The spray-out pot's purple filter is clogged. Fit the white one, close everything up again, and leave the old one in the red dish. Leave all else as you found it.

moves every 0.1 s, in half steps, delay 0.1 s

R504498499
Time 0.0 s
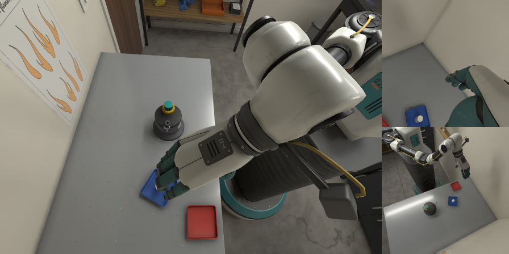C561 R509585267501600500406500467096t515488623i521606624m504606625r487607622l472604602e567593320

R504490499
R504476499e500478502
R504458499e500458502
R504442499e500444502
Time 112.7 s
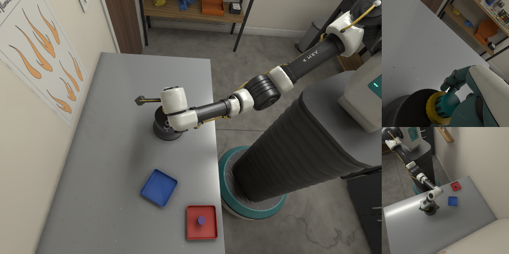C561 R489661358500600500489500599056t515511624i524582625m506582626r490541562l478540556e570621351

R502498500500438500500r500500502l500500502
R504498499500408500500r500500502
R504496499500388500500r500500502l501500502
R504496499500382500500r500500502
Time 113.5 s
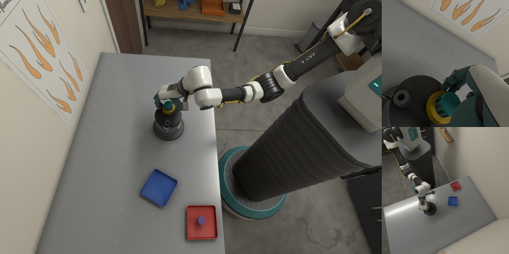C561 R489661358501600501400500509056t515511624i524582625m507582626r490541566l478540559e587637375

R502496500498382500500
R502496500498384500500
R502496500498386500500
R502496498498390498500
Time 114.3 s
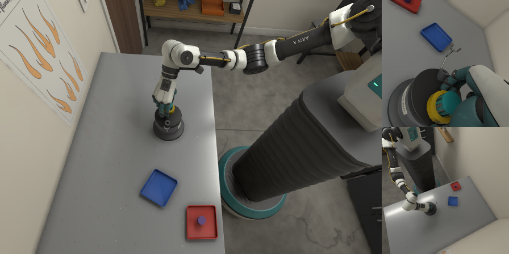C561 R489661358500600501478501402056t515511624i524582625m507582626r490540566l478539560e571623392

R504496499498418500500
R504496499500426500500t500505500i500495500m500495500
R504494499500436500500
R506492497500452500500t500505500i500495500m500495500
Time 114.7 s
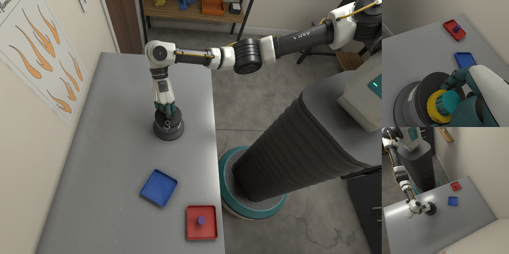C561 R488661358500600500538500407050t515514624i524579626m506579626r490540566l478539560e554605377

R506492499502474500500t500504500i499500500m500499500
R506490501t500501500i500499500m500499500
Rt500510499i499496500m500495499r500500498l501501498
Rt500517497i499491499m500491498r500500497
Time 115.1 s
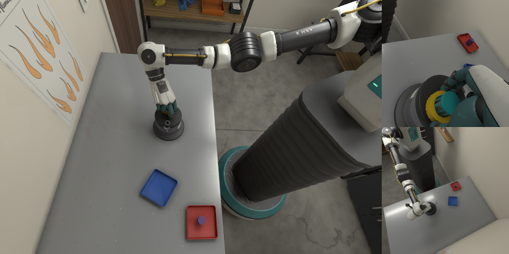C561 R488661358500600500548500413047t515516625i524578626m506578626r490540566l478539559e551600373

Rt501520496i499489498m500489497l501501497
Rr500500497
Rt501521496i499488498m499487497r500500497l501500498
R506496497t501525494i499486498m499485496l500500498
R506500499r500500497l500500498
R504500499500512502500t501526494l500500498
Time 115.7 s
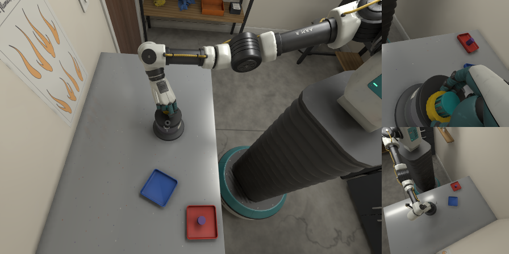C561 R489661358500600501548500412044t515517624i524576625m506576625r490540561l479540555e551600373

R504500499500530500500r500501497l500501498
R504500499500552500500r500501497l500501498
R502500500500566500500
R504500499500576502500r500501498l500501498
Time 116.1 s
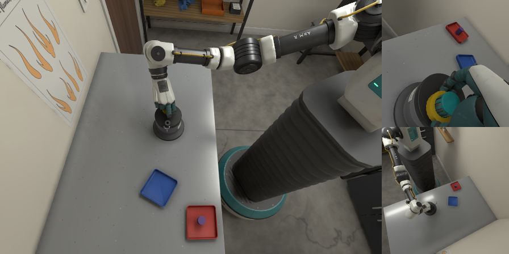C561 R489661358500600501520501402044t515518624i524576626m506576625r490541558l478541553e559612382

R504500499498586502500
R504500499498600500500
R502500500498608500500r500502499
R502500500500612500500
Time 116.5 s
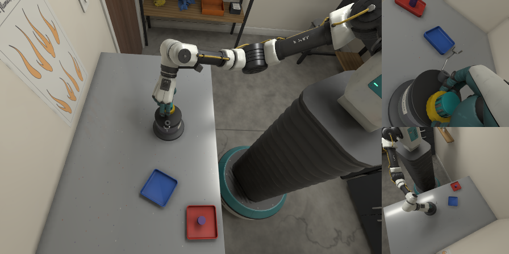C561 R489661358500600500457501410044t514518624i524576626m506576625r490542556l478542551e574624394

R502500500500612502500
R502500498500614502500
R502500500500616502500
R502500500500618500500
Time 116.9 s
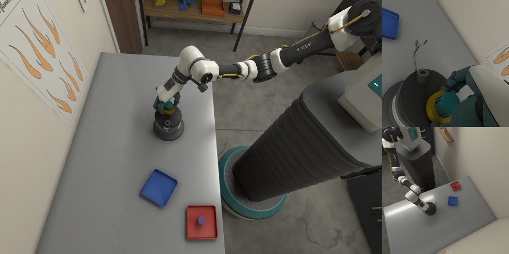C561 R489661358500600500406500465044t514518624i524576626m506576625r490543556l478542551e585634387

R502500500500604500500
R502500500502580502500
R502498502502550502500t507526494
hold
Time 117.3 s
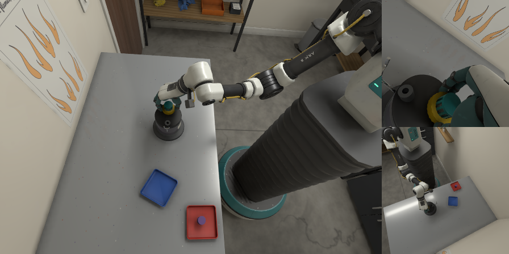C561 R489661357499600500402500519043t509518624i525575626m507577626r490543556l478542551e587637373

Rt511526494
hold
R503498504502502500500
R502498502502504500500
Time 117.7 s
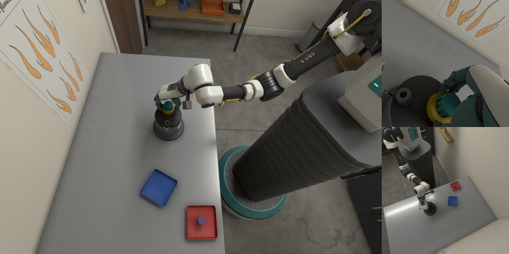C561 R489661358499600500402500521043t511517624i525575626m507577626r490543556l478542551e587637372

R502498502502512500500t510527494
R502498502500520500500
R503498504500524500500t512527493i497488497
R505498503500524500500
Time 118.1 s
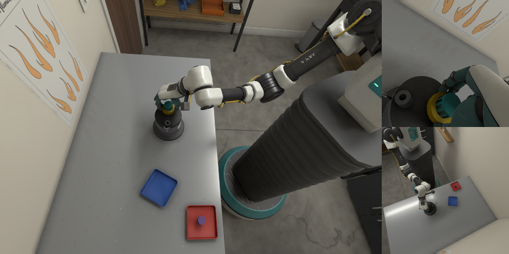C561 R489661357500600500404500529043t510517624i525574626m507577626r490543556l478542551e587637371

R504498501502518500500
Rt514527494
hold
Rt515527494
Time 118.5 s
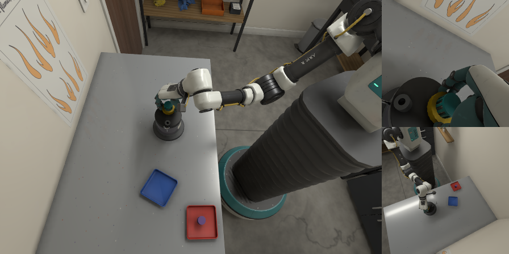C561 R489661357500600500407500536043t511517624i526574625m506577626r490543556l478542551e586636368

hold
Rt508514498i498494499m500492498
Rt499500500i500499500m500499500
R505498503t499498500i500502500m500502500
Rt500496500i500504500m500504500
Rt502490500i499510500m500511500r500499502l500499501
Rt504487500i499514500m500511500r500497503l500499503
Rt504491500i498510500m500507500r500498506
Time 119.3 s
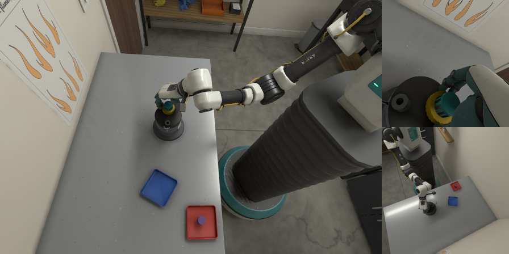C561 R489661358500600501407500537053t510513624i526580625m506582626r490543556l478541551e586636368

R502496498t503497500i498504500r500499504l501498506
Rr500500503l500500503
Rt501501500i499499500r500500502l500500503
R502490500r500500502l500500502
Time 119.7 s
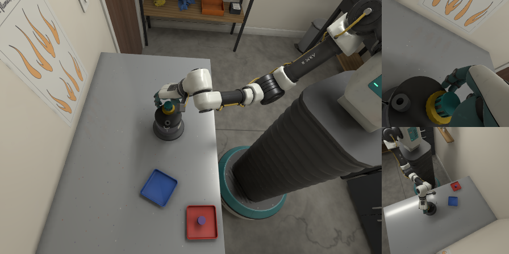C561 R489661358500600501407500538069t515505624i524589625m506589626r490541562l478540557e586636368

R502478500r500500502
R502460500t500488500i500512500m500512500r500500502
R504446497t500483499i500517499m500518500r500500502l501500501
R512440498494500503500r500500502
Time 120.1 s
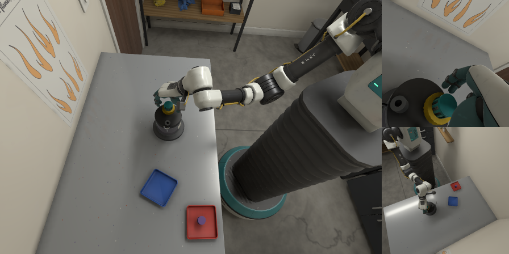C561 R489658358500600501407500538073t515503625i524591626m506591626r490540564l478539558e585636368

R524444498487498506500m500508499
R540454499479498508500
R552460497471498511500
R560464498468496513500
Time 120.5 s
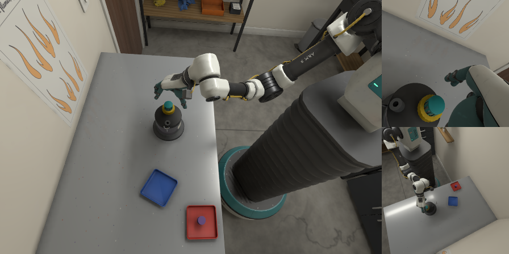C561 R494647357496599490407500537096t515488623i524606624m506606625r490540566l479540559e588637375

R562468496466496514500
R562472496464496512500
R562474496464496512500
R560476496465496512500
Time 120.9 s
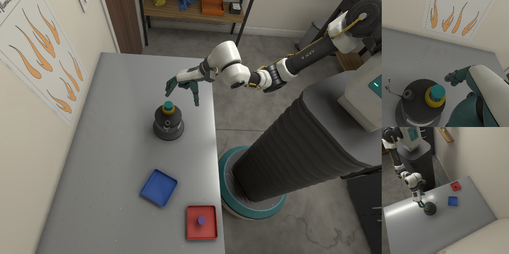C561 R504641356488595470406499535096t515488623i524606624m506607625r490540566l479540559e596639388

R554478495469498511500
R543482493475498508500
R529486493483498505500
R517492493488498504500
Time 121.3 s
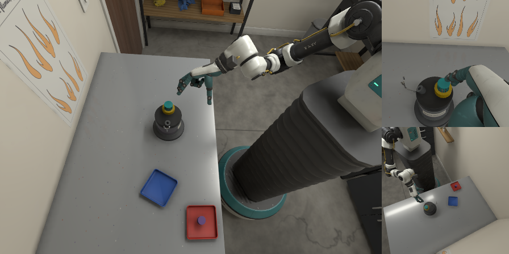C561 R515637355482584449406500533096t515488623i524606624m506607625r490540566l479540559e608633413

hold
hold
hold
hold
hold
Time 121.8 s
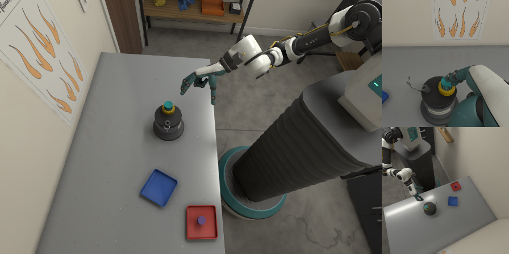C561 R516636355481582446406500533096t515488623i524606624m506607625r490540566l479540559e609632416

R499500496
hold
hold
R499498496
hold
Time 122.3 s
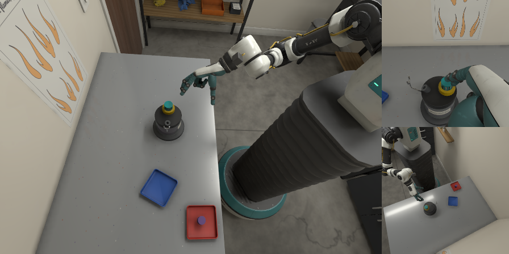C561 R516636355481582446406500533096t515488623i524606624m506607625r490540566l479540559e609632415

hold
hold
hold
hold
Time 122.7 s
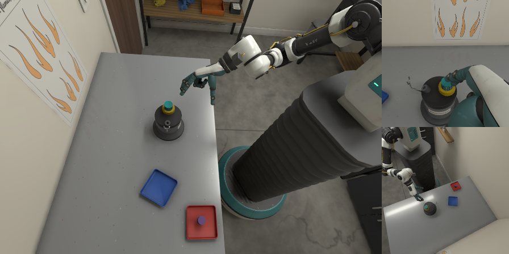C561 R516636355481582446406500533096t515488623i524606624m506607625r490540566l479540559e609633415

hold
hold
hold
hold
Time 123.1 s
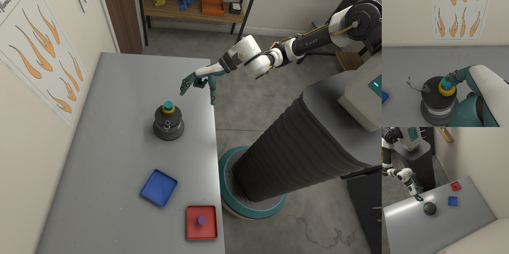C561 R516636355481582446406500533096t515488623i524606624m506607625r490540566l479540559e609633415

done
